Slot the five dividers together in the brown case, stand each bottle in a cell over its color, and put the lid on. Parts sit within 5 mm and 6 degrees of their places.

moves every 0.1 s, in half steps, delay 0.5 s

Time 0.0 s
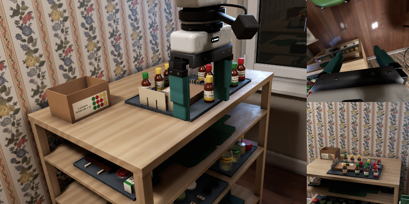C522 R516550361500600500424500435094e556504290

hold
R500496500
R500486500e500486500
R500472500e500470500
R500458500e500458500
R502448500e500454500
R502444500e500452500
R500448500e500452500
R500452500e500452500
R500454500e500454500
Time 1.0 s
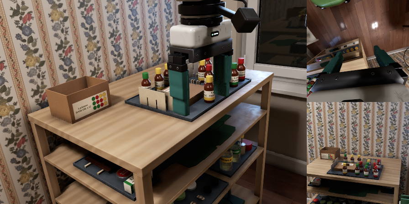C522 R516547361500600500424500435094e556501290

R500454500e500454500
R500454500e500454500
R500454500e500454500
R500454500e500454500
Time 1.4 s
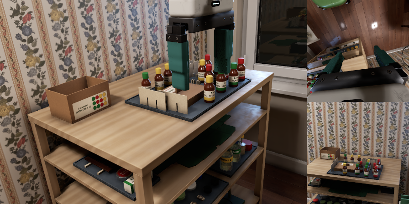C522 R516536361500600500424500435094e556491290

R500456500e500456500
R500460500e500458500
R500468500e500464498
R502482500e500476498
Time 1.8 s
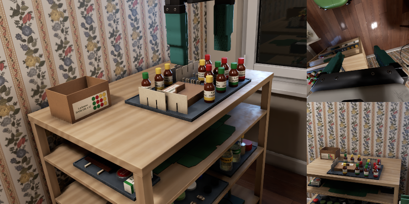C522 R516527361500600500424500435094e556481290

R502494500
hold
hold
hold
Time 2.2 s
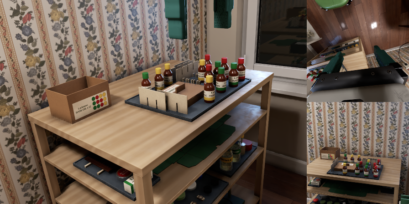C522 R516518361500600500424500435094e556472290

hold
hold
Re492522500
Re482548502
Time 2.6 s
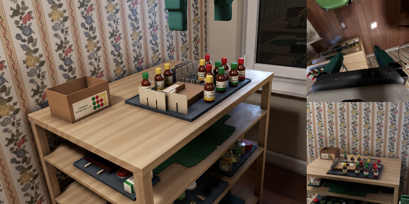C522 R516516361500600500424500435094e556469290

Re478560503
Re478558507
R500500500500500500460e478556511
R502514514500506500460e480538514
R505534536500512500460e474534521
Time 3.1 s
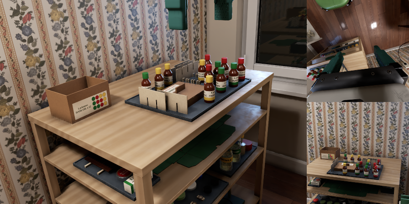C522 R516515361500600500424500435094e556470290

R515556562500520500460
R522574585500526500460
R530578599500526500460e442570567
R540574605500526500460e442572577
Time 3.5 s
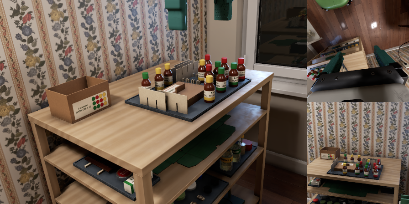C522 R516516361500600500424500435094e551482291

R550564607500530500465e446560583
R558552607500536500500e448532591
R566542608500540500500e450518597
R574532606500542500500e454510605
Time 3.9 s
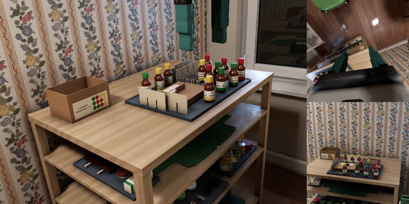C522 R519528375500600500415500448060e544491297

R578526606502540500500e459510613
R580522606502536500500e463492617
R582518606500532500500e469486627
R582516604500532500500
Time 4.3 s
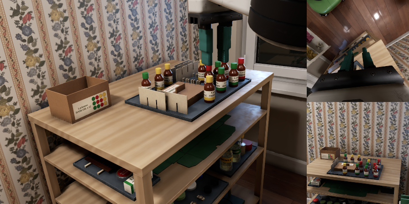C522 R529541397500600500405500469024e532503315

R582518606502532500500
R580520604502532500500
R580520604500532500500e515504638
R582520606500532500500e523498635
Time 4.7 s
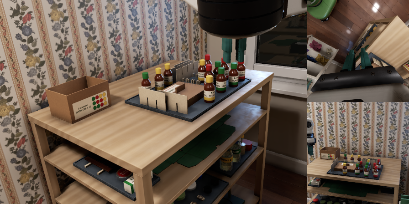C522 R546547420500600500400500496020e523503339

R582518606502532500500e533500629
R580518604502534500500e543504623
R580518604500534498500e551504617
R580520606500532500500e561502615
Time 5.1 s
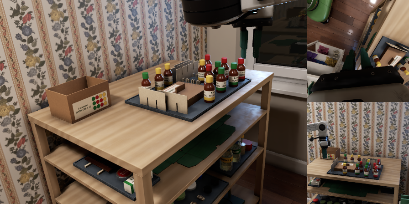C522 R563551442500600500402500519020e521504368

R580520606502532500500e569502610
R582518606502532500500e576500602
R580518606502532500500e584502596
R580518604502532500500e590498590
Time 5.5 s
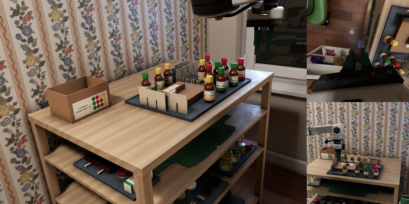C522 R580555464500600500409500542020e528504396

R568516590502528500500e582498572
R550510569502522500500e567500552
R527506543502512500500e539502527
R510502518e514502508
